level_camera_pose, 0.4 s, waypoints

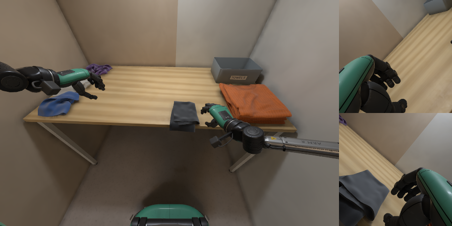R 169 396 351, -16 84 52, -24 -54 80, 38, tips 15 21 124, 21 73 125, 4 75 125, -12 75 122, -28 76 109. L -294 273 383, 13 94 32, -40 35 -85, 31, tips 15 -24 124, 21 -69 125, 4 -69 125, -13 -70 122, -28 -72 109. Base. Head 0 39. Camera 499, 0 72 69, 100 0 0
R542599338484584552476446580038t500500500i500500500m500500500r500500500l500500500 L427568346513594532460535415031t500500500i500500500m500500500r500500500l500500500 B500500500 E500500

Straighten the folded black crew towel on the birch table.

R524611346503594533510466594038t499499500m500499500l501500500 L426568346514594532460535415031
